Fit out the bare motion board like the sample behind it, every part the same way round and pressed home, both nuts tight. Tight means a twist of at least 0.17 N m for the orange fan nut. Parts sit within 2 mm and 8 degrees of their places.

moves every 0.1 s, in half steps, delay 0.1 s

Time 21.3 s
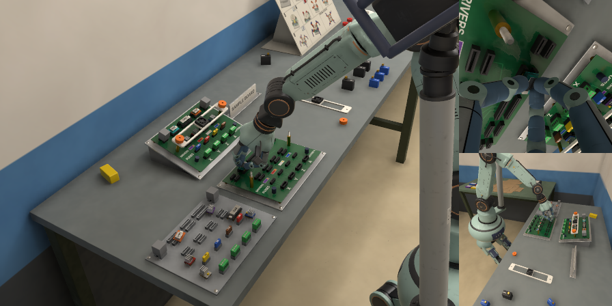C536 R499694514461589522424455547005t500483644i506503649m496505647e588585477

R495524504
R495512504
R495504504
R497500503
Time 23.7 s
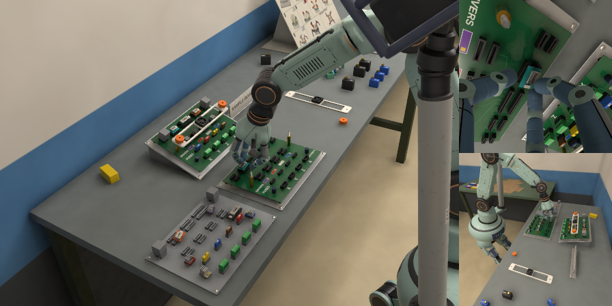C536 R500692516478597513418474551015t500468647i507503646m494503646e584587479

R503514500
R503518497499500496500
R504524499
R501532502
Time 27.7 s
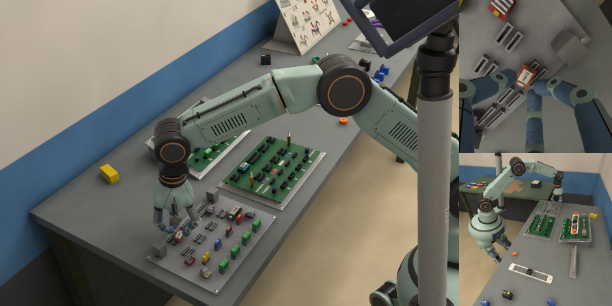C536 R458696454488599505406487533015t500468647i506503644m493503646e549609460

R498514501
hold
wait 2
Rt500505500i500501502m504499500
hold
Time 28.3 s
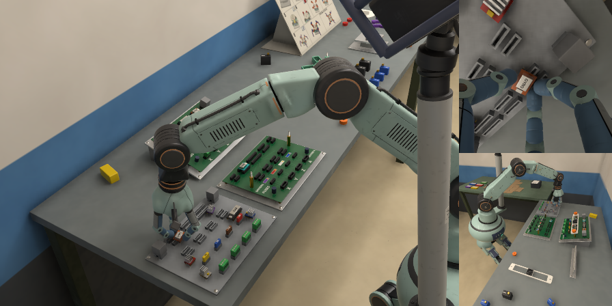C536 R457698454488599505407487533015t500468647i506503644m493503646e548610460

Rt500505500i499500502m504499500
Rt500505500i496499501
Rt500505500i496498500
Rt500505500
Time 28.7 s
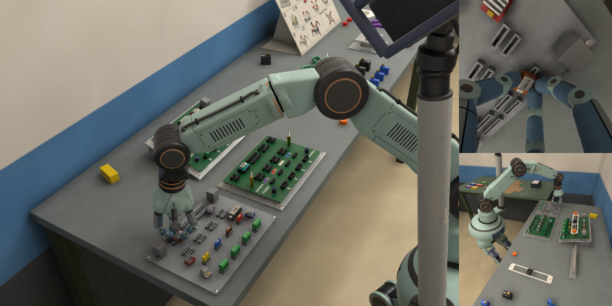C536 R457698454488599505407487533011t500474647i508504647m494502647e548610460

Rt500503499i495498497m505498497
Rt500507497i489494493m512494493
R500496500t500512494i483490488m517491488
R500490500t500513494i482490487m519491487
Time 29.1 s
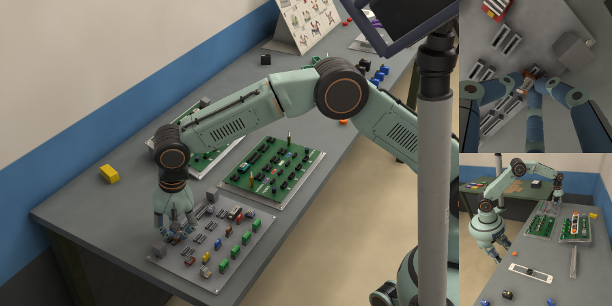C536 R457698454488599505407487533008t500477647i506503647m494502647e548610460

R500484500
R500482500m518492488
R500488500t500506498i486494492m514494492
Rt500502500i491497496m509497496
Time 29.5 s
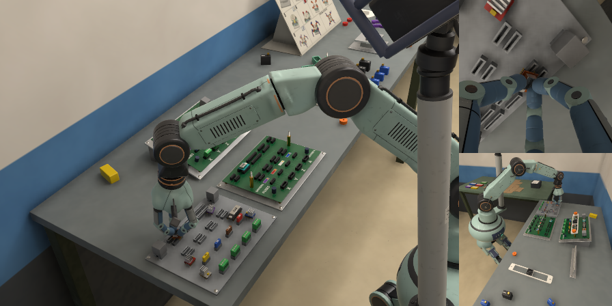C536 R457695454488599505407487533005t500480645i506501646m495501646e548610460

hold
Rm509497495
R503498503t500503499
R510484515501500502500t500504499i489496495m510496495
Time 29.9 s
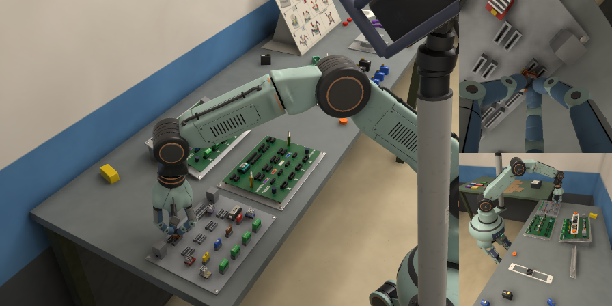C536 R457695454488599505407487533005t500479646i506502647m495501647e548609460

R521472532503502503500t500505498i488495494m511496494
R539470556504504505500i487495493m513495493
R554474580504506507500t500506498i486494492m514494492
R564478595505508509500t500507497i485493491m515494491
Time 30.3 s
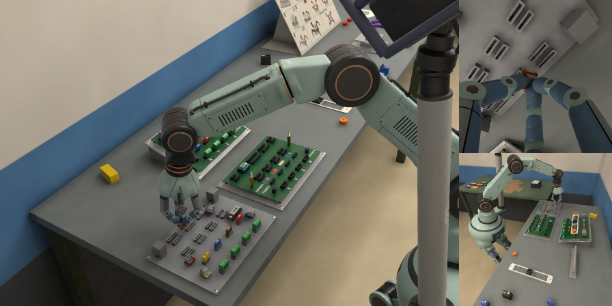C536 R462690461486599507407484534005t500480646i506502648m495501647e554603463

R569484601506506508500t500508497i484493490m516493490
R570488603506506508500t500504498i489496494m511496494
R570492603504508507500t500504499
R572494604505506506500
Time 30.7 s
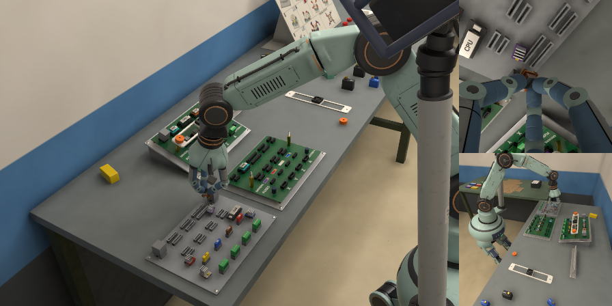C536 R477686483479597511411477538005t500480646i506501648m495501647e570592471

R570496606506506508500
R569498604506506508500
R570502606506508508500t500505498i488495494m512495494
R570504606505508509500t500506498i487495493m513495493
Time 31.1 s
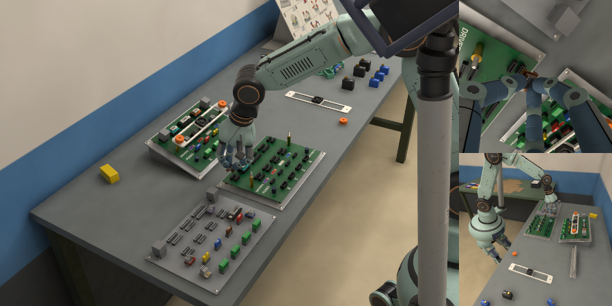C536 R490685503475596515414471541005t500480646i506502648m495501648e583586476

R570506603505506509500t500507497i486494492m514494492
R565508597506506508500t500504498i489496494m511496494
R558512585505506506500
R539520562504506505500
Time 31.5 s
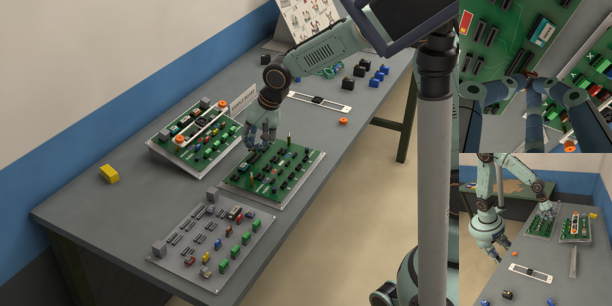C536 R507687529468593520418462544005t500480646i506502648m495501648e592584478

R521524540
R508518519
hold
R500500500501500502500
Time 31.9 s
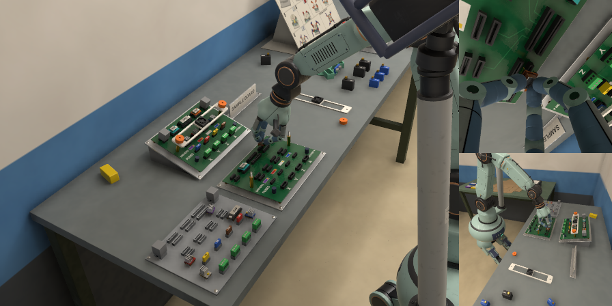C536 R513691539467592522420460546005t500480646i506502648m495501648e592585481

hold
hold
R500504497504498505500
R502508496506496508500
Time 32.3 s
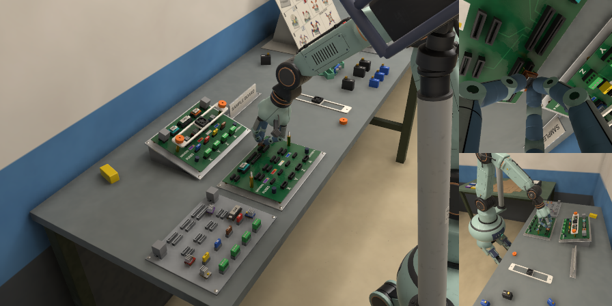C536 R513691539466591523421459545005t500480646i506502648m495501648e592585481

R503510497
R502510499
R498516501
R498524501
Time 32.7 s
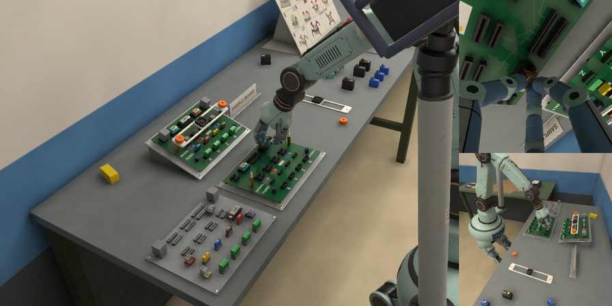C536 R513692538463589525421455543005t500480645i506501648m495501648e593584481

R498532501
R498536501500500500500
R497538503
R495534504
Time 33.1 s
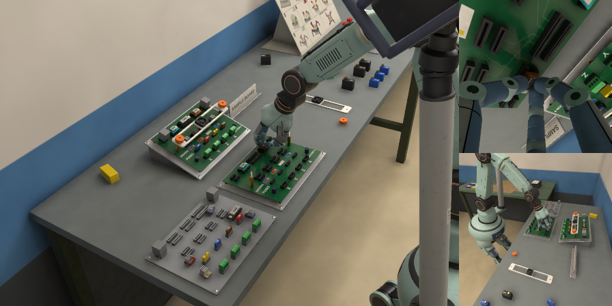C536 R514694538462589526422454542004t500483644i507504648m496504648e592584481

R495524504
R495512504
R495504504
R495500504
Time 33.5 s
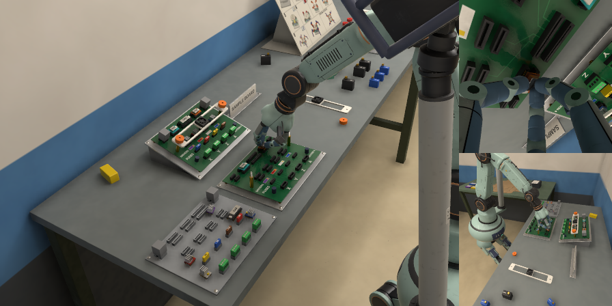C536 R514694538462589525422455543004t500483644i507504648m496504648e592584481

R497500503
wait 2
Rt500490503i501502500m497502501
Rt500488503m497502500
Rt500487503m497503500
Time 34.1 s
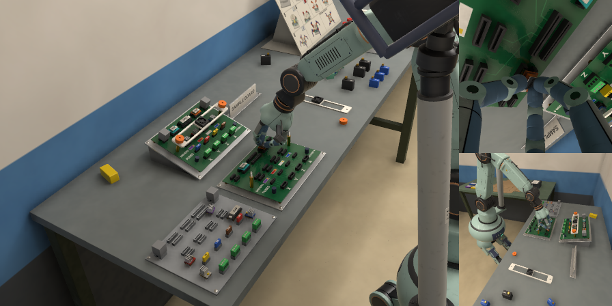C536 R513693538463589525421455543005t500481645i507502648m495502648e592584481

Rt500491502i499501499m498502500
Rt500502500m500501499
Rt500506499i499500499m501500499
Ri499499498m502499498
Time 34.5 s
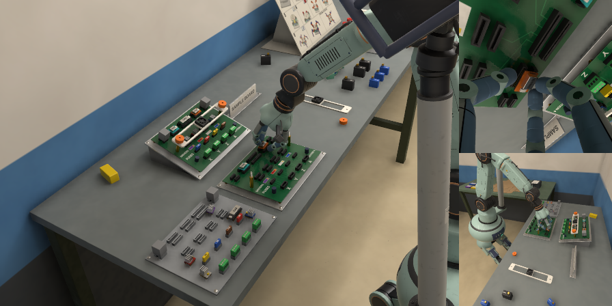C536 R513694538462589525422455543017t500468648i508504648m492504648e592585481

Rt500504499m502499498
Ri498499498
hold
hold
R500482500495500494500t500502499
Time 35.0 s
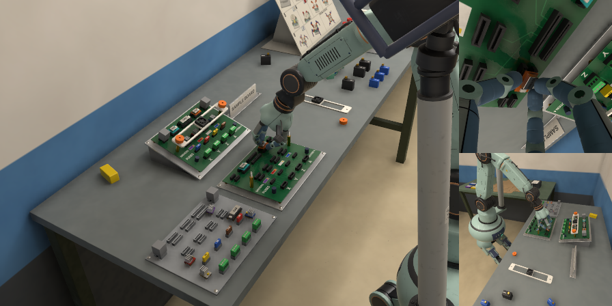C536 R513694538462589525422455543011t500475647i507503646m493503646e592584481

R501466502488502486500t500503499
R507470505475504467500t500501499
R512484508465506449500t500499500
R511502509469506453500
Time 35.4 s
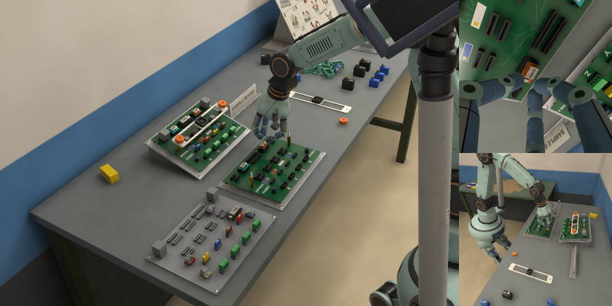C536 R515689538475595516417470548010t500477646i507503646m493503646e590586482

R507514505479504468500
R504512502490502485500
hold
hold
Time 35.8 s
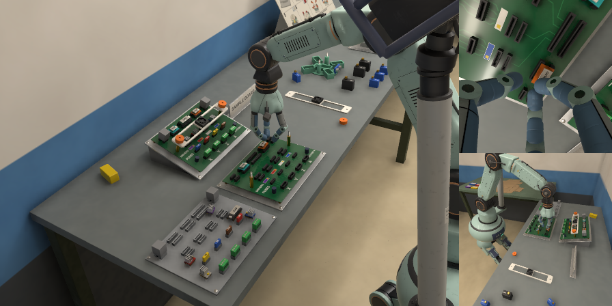C536 R517690539500600500415500553011t500475646i507503646m493503646e581593490

Rt500493500
hold
hold
hold
hold
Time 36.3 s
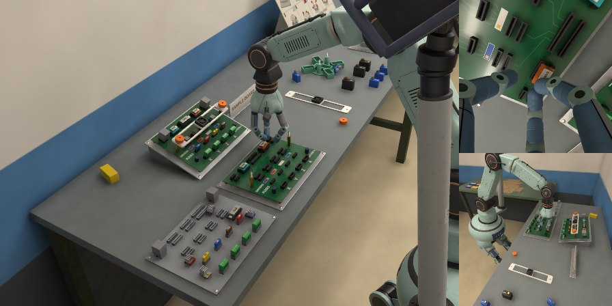C536 R517690539500600500415500553015t500469646i507503646m493503646e580593490

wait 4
R498506501
R498512501502500499500
R498518501
R500520500
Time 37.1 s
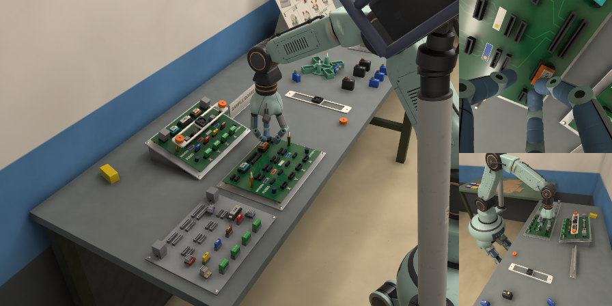C536 R517692540500600501415500553015t500468646i507503646m493503646e580593490

R500520500
R501524502i498500500
R504530502i498501501
R504534502i499504503
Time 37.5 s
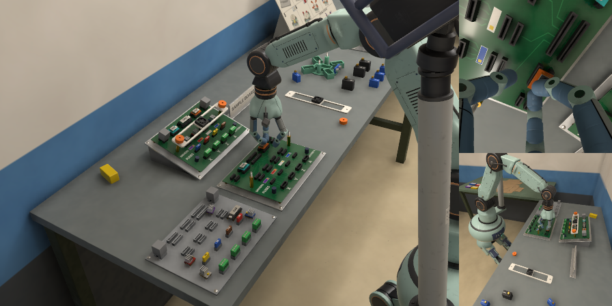C536 R516694540499600501415499553013t500468646i504500642m492503646e579594491

Ri499507505m504500499
Ri499509505m506501499
R504512502i499511505m508501498
R504496502i500513506m511501497
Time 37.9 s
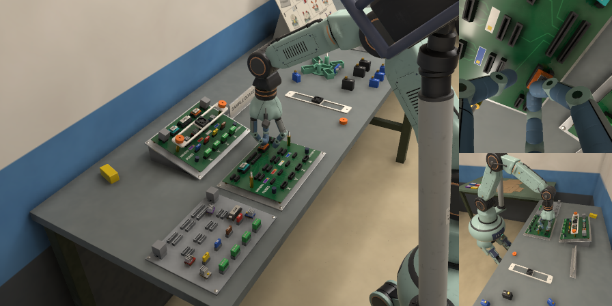C536 R516694539499600501415499553013t500468646i503500643m492503646e579594491

R503484503i502515506m507499497
R501474502i503511504m504497498
R500472500i500498498m501497498
R500478500i499491496
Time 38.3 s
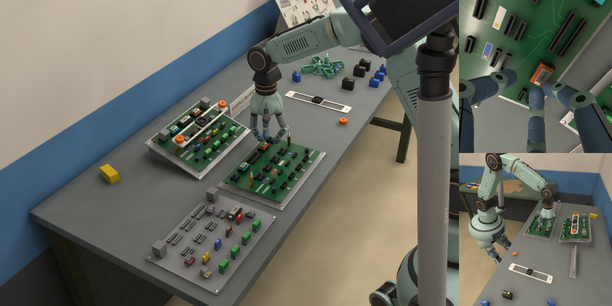C536 R517690540500600501415500553019t500468646i506514650m496503645e580593490

R500490500i499491496
hold
Ri498496498
hold
R497498497
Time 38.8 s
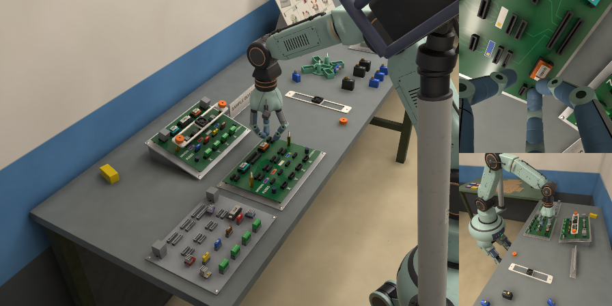C536 R517688540500600501415500553015t500468646i507505646m494503645e581592490

R489492483
R477486467
R460486442
R442492421
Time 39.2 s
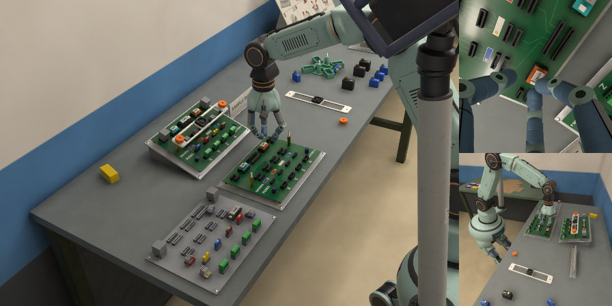C536 R514687536500600501415500553015t500468646i507504646m494503646e580592488

R432496406
R428498398
R427500397
R427500400497500500500
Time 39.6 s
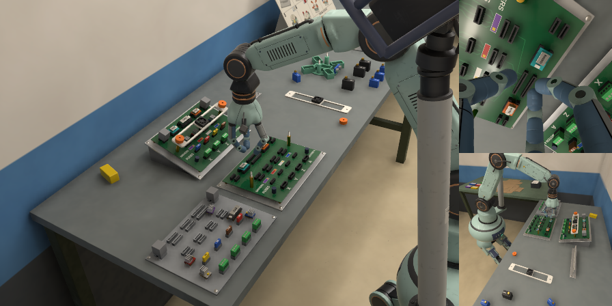C536 R500685516500600501415500553015t500468646i507504646m494503646e575593483

R427500400
R427500400
R427502397
R427502397
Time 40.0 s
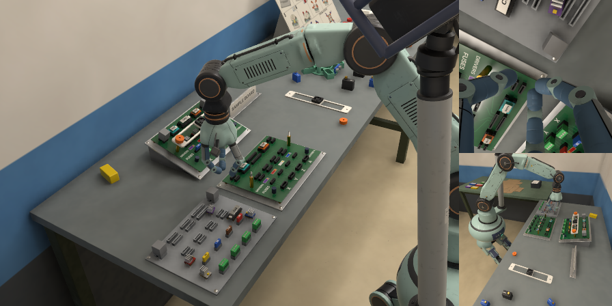C536 R484685494501600501415500553015t500468646i507504646m494503646e565597477

R428502398
R427502400
R425504398
R425504398
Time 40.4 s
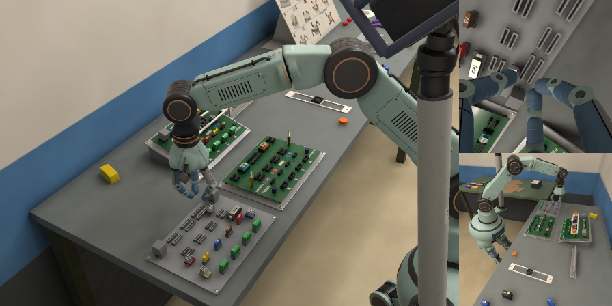C536 R468685472501600501415500553015t500468646i507504646m494503646e553606468

R431506402
R436508411
R448514429
R465518451
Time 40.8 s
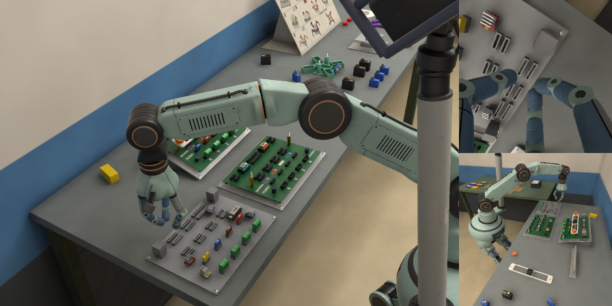C536 R452687450501600501415500553015t500468646i507504646m494503646e539623457

R482512479
hold
R500500500498500501500
hold
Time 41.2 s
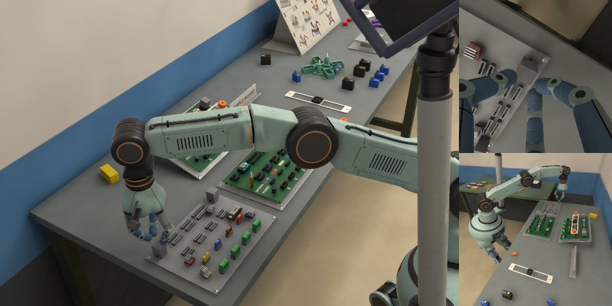C536 R447689444500600501415500553015t500468646i507504646m494503646e534633452

hold
Rt500490500
hold
hold
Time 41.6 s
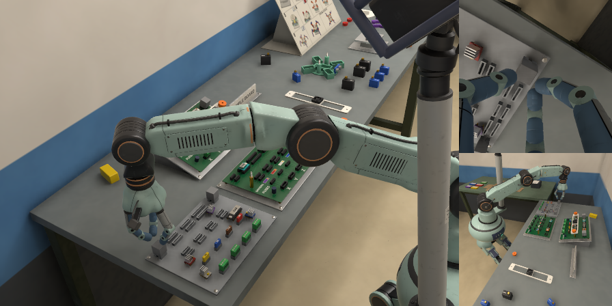C536 R447689444500600500415500553016t500466646i507504646m494503646e534632452

hold
hold
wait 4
R498516501
R498532501501500502500
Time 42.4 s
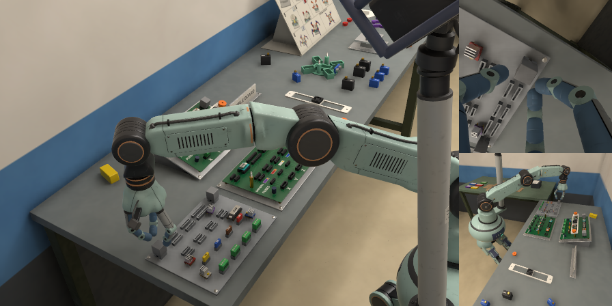C536 R448689444500600500415500553022t500458646i507504646m494503646e534632452

R498534501
R500524500
R500514500
hold
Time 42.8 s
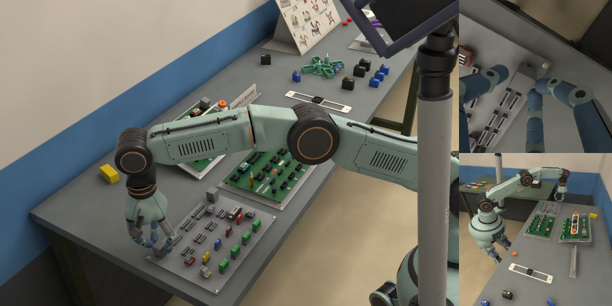C536 R447695444499600501415499553022t500458646i507504646m494503646e534631453

hold
hold
Rt500504500i496498500m503499501
hold
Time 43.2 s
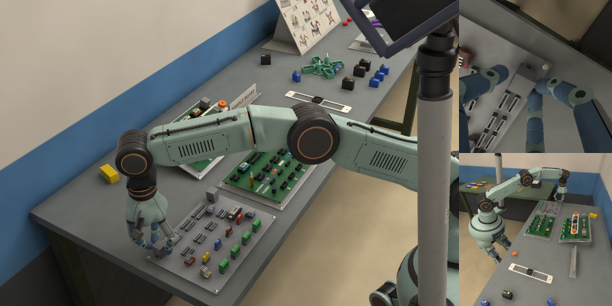C536 R447696444499600501415499553022t500458646i507504646m494503646e534631453

Rt500504500
Rt500504500m501501499
Rt500504500
Rt500504500
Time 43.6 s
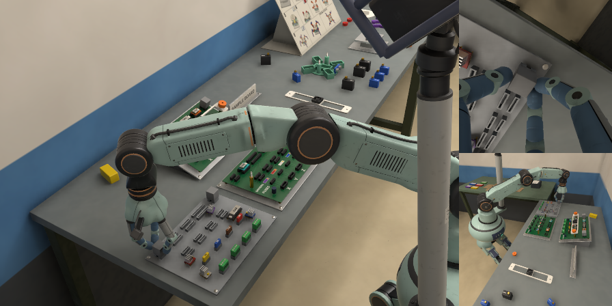C536 R447696444499600501415499553018t500464646i507503648m494503647e534631453

Rt500500501m502500499
Rt500512496i482490488m517491489
R500496500t500525490i469482473m531483474
R500490500t500534483i462478459m538479461
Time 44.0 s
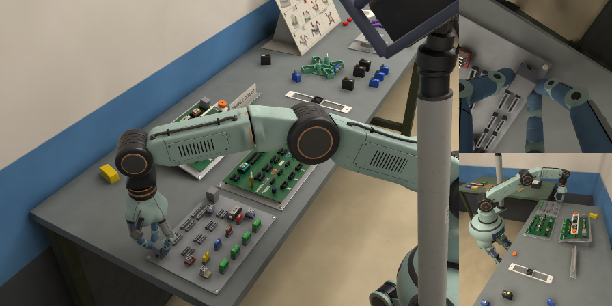C536 R447696444499600501415499553014t500467646i505502647m494502646e534631453

R500482500t500532485i463479460
R500478500t500532485i463479460
R499484498
hold
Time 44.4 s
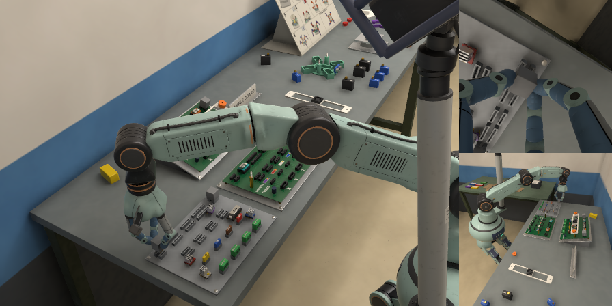C536 R447692444499600500415499553012t500468645i504502646m495501646e534631453

hold
hold
R509488514
R519474529
R534470550
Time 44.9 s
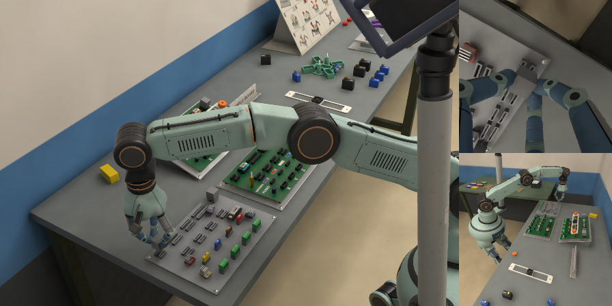C536 R448691445499600501415499553012t500468645i504502646m495501646e535630453

R546478568
R557482583500498497500
R561486592
R563492594
